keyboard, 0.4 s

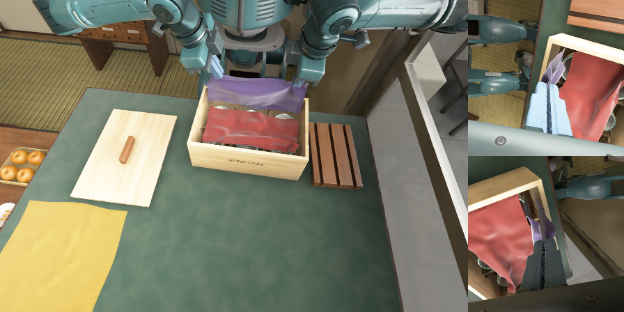R -31 409 486, 34 91 22, 15 -29 95, 2. L 158 409 461, -1 96 30, -14 29 -95, 2. Base. Camera 1342, 2 85 52, 100 -2 0

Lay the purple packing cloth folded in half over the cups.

R> a3 f15 s16 x2 L> a2 f15 s16 i1 x2
